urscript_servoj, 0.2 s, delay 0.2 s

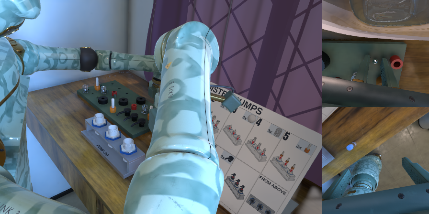R joints 125 53 -82 116 -117 134 -163, 441 -233 283, 0 0 -100, 0 -100 0, 110. L joints 83 41 -66 67 108 -111 69, 631 342 33, 0 0 -100, 19 -98 0, 24. Torso joints 199. Base. Camera 275 -570 614, 32 80 -50, 94 -33 8
servoj([2.1904, 0.9303, -1.4380, 2.0245, -2.0480, 2.3382, -2.8450]) # right
rq_move(0) # right
servoj([1.4511, 0.7129, -1.1563, 1.1637, 1.8803, -1.9443, 1.2072]) # left
rq_move(200) # left
set_torso([0.199])
set_base([0.000, 0.000, 0.0000])

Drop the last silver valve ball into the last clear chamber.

servoj([1.4506, 0.7137, -1.1558, 1.1636, 1.8798, -1.9435, 1.2062]) # left
rq_move(255) # left
set_base([0.000, 0.000, -0.0003])
